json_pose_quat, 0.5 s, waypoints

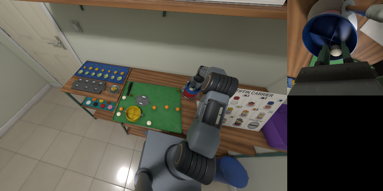R 628 -99 92, 1 -1 -100, -72 -69 0, 33. Base. Head 14 55. Camera 10 184 744, 55 14 -82, 25 -97 0
{"arm": {"position": [0.628, -0.099, 0.092], "rotation": [0.001, 0.919, -0.393, 0.004], "gripper": 0.033}, "base": [0.000, 0.000, 0.000], "head": [0.253, 0.968]}

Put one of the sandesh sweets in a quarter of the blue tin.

{"arm": {"position": [0.629, -0.099, 0.081], "rotation": [0.001, 0.919, -0.393, 0.005], "gripper": 0.039}, "base": [0.000, 0.000, -0.001]}
